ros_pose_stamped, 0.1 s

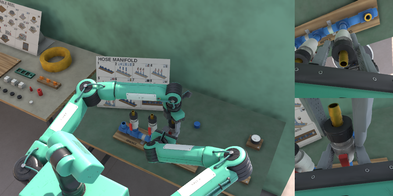R 609 -101 192, 94 1 -34, 1 -100 0, 41. L 610 -103 233, 0 0 -100, -52 -86 0, 56. Base. Camera -299 -540 1443, 59 37 -71, 49 -87 -5
right_pose: {position: {x: 0.6090, y: -0.1013, z: 0.1918}, orientation: {x: -0.820, y: -0.005, z: -0.573, w: 0.004}}
right_gripper: {position: 0.0412}
left_pose: {position: {x: 0.6102, y: -0.1028, z: 0.2332}, orientation: {x: -0.963, y: 0.268, z: 0.000, w: 0.002}}
left_gripper: {position: 0.0560}
base: {forward: 0.0000, left: 0.0000, turn_left: 0.000}

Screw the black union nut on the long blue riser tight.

right_pose: {position: {x: 0.6090, y: -0.1017, z: 0.1918}, orientation: {x: -0.820, y: -0.006, z: -0.573, w: 0.003}}
right_gripper: {position: 0.0314}
left_pose: {position: {x: 0.6104, y: -0.1035, z: 0.2332}, orientation: {x: -0.968, y: 0.251, z: 0.001, w: 0.002}}
base: {forward: 0.0000, left: 0.0001, turn_left: 0.000}
